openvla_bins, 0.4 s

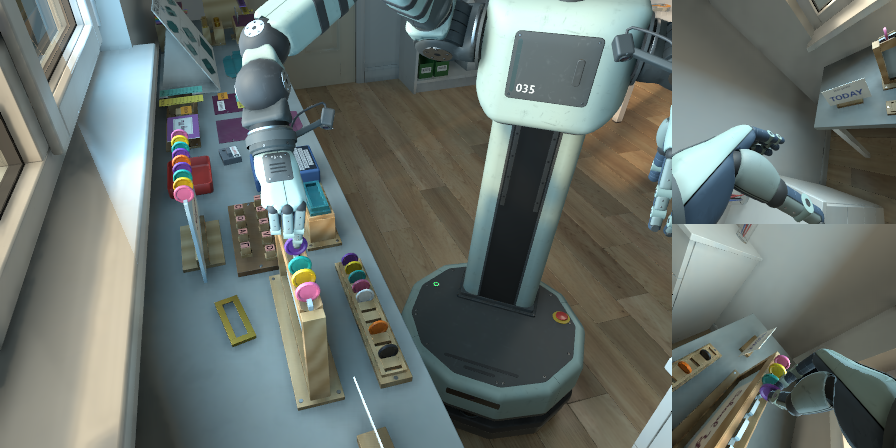R -55 18 681, 4 82 57, 21 55 -80, 0, tips 13 34 105, 13 47 105, 5 37 55, -8 35 49. L 348 -29 546, 3 79 62, 39 -58 72, 81, tips 13 10 103, 18 -89 104, 3 -89 105, -11 -90 102. Base. Camera 1395, -3 -79 -62

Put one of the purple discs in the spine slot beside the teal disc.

127 132 132 124 131 130 2 128 128 128 128 128 128 128 128 128 128 128 128 128 128 128 128 128 128 255 128 128 128 128 128 128 128 128 128 128 128 128 128 128 128
